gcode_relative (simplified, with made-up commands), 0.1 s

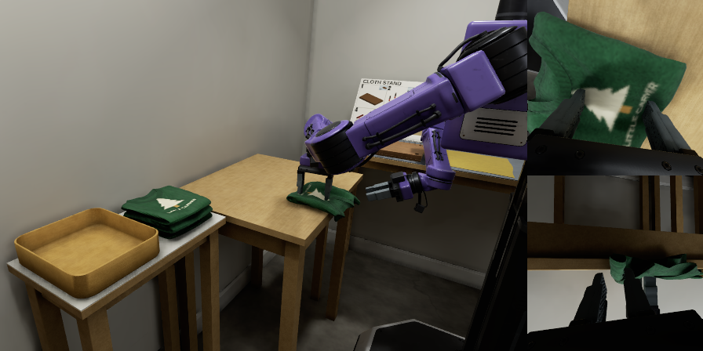R 298 -124 737, 89 20 -41, -29 94 -16, 26. L 456 -10 743, 0 0 -100, 100 8 0, 80. Base. Camera 127 920 1149, 46 -82 -34, -87 -50 4

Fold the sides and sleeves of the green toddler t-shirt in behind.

T1 G91 G1 X-0.6 Y0.3 Z0.6 A3.4 B1.1 C-1.1 S26.5
T2 G91 G1 X0.0 Y0.0 Z0.0 A0.0 B0.0 C0.0 S80.0
